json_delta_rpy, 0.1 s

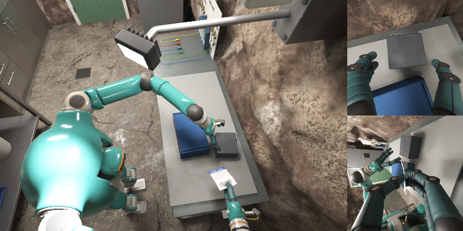R 609 -173 207, 13 86 -49, 10 -50 -86, 0, tips 0 -8 145, 12 5 146, -12 5 145. L 652 76 144, 56 -19 -81, -32 -95 0, 118, tips 0 67 146, 12 -67 147, -12 -68 147. Base. Camera 396 -276 1005, 4 51 -86, 99 -14 -3

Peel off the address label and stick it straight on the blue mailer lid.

{"right": {"position": {"x": -0.1, "y": 0.7, "z": 0.0}}, "left": {"position": {"x": -14.3, "y": 15.1, "z": 3.7}, "rotation": {"roll": -0.3, "pitch": -0.2, "yaw": -4.7}, "grip": 0.82, "thumb": {"thumb_x": 0.0, "thumb_y": -3.9, "thumb_z": 0.1}, "index": {"index_x": 0.0, "index_y": 1.8, "index_z": 0.3}, "middle": {"middle_x": 0.0, "middle_y": 1.6, "middle_z": 0.3}}}
